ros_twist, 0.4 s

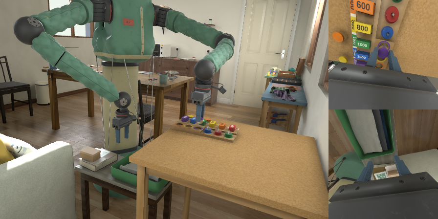R 567 -224 641, 0 0 -100, 56 -83 0, 60. L 890 19 829, 0 0 -100, 57 -82 0, 29. Base. Camera 1692 -609 1151, -84 47 -28, 47 88 5

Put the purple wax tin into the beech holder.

right_twist: {linear: {x: 0.000, y: 0.000, z: 0.000}, angular: {x: 0.00, y: 0.00, z: 0.00}}
right_gripper: {position: 0.060}
left_twist: {linear: {x: 0.000, y: -0.006, z: -0.043}, angular: {x: 0.00, y: 0.00, z: 0.00}}
left_gripper: {position: 0.024}
cmd_vel: {linear: {x: 0.000, y: 0.000}, angular: {z: 0.000}}
